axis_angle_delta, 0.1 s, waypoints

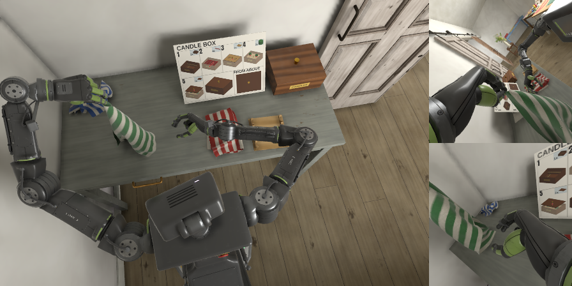R 444 7 1005, -7 90 -43, 100 8 0, 38, tips 15 20 125, 24 73 125, 6 73 125, -10 40 66, -22 40 59. L 469 205 1299, 19 -44 -88, 22 89 -40, 0, tips 17 -47 122, 24 -53 126, 6 -49 122, -10 -43 56, -22 -42 51. Base. Camera -54 -41 2052, 36 -8 -93, -25 -97 -2

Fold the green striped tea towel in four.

right position: -0.2 -0.3 0.6; rotation: 0.46 0.17 0.87 1.3; gripper: 3.8; thumb: 0.0 0.0 0.0; index: 0.0 0.0 0.0; middle: 0.0 0.1 0.0; ring: 0.0 0.0 0.0; little: 0.0 0.0 0.0
left position: -0.9 -0.1 1.0; rotation: -0.61 -0.79 0.09 4.2; thumb: 0.0 -1.3 -0.6; index: -0.3 1.1 -0.5; middle: -0.1 0.3 -0.2; ring: 0.0 0.0 0.0; little: 0.1 0.1 0.0
base: 0.0 0.0 0.0
